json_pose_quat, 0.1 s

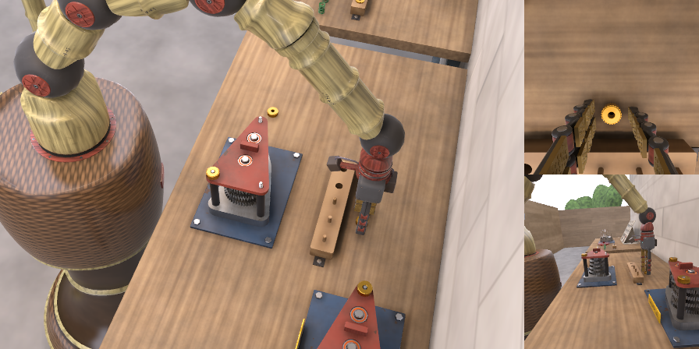R 654 -180 866, 1 0 -100, -31 -95 0, 46. Camera 385 -898 2018, 4 59 -80, 100 -6 0
{"arm": {"position": [0.654, -0.180, 0.866], "rotation": [0.001, -0.988, 0.155, -0.003], "gripper": 0.046}}

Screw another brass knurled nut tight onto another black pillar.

{"arm": {"position": [0.655, -0.181, 0.865], "gripper": 0.018}}
